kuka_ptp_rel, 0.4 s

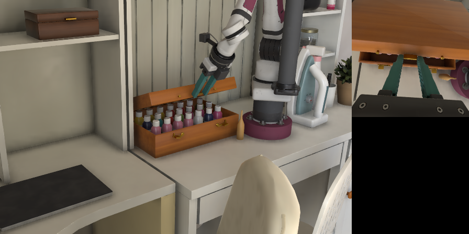R joints -65 12 128 -57 70 -63, 218 168 178, 39 -41 -83, -72 -70 1, 30. Camera 111 1428 564, 13 -93 -35, -99 -15 2

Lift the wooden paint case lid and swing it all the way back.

PTP_REL {A1 7.65, A2 -9.38, A3 -2.62, A4 -7.07, A5 10.49, A6 -15.82}
GRIP(1.4)
